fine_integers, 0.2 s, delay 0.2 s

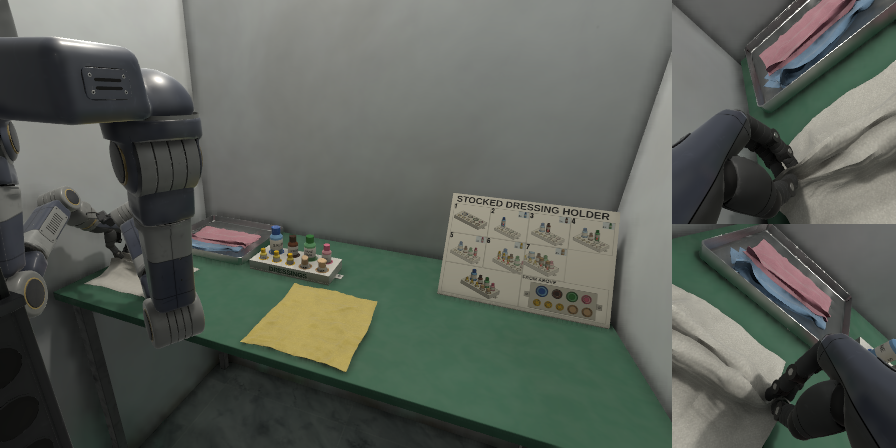R 369 90 57, 6 4 -100, 100 7 6, 0, tips 13 40 123, 25 49 125, 6 58 123, -10 43 56, -22 42 51. L 375 286 56, 6 0 -100, -100 1 -6, 0, tips 16 -41 122, 23 -56 124, 6 -55 123, -10 -43 56, -22 -42 51. Base. Camera -319 -621 541, 89 29 -36, 32 -95 3
36860,9010,5741,21370,22846,1076,0,1327,4047,12315,2509,4862,12519,599,5798,12347,-988,4252,5601,-2210,4162,5070,37474,28610,5630,-21861,21977,-660,0,1554,-4088,12195,2317,-5637,12437,593,-5478,12349,-1028,-4314,5590,-2188,-4179,5094,0,0,0

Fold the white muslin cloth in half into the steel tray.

36992,8913,6298,21306,22791,1222,0,1641,5041,12014,2191,4105,12232,600,5765,12339,-999,4216,5601,-2179,4162,5059,37563,28466,6209,-21802,21930,-824,0,1566,-4591,12009,2311,-5303,12333,624,-5337,12313,-1042,-4344,5577,-2143,-4176,5088,-4,-25,-1
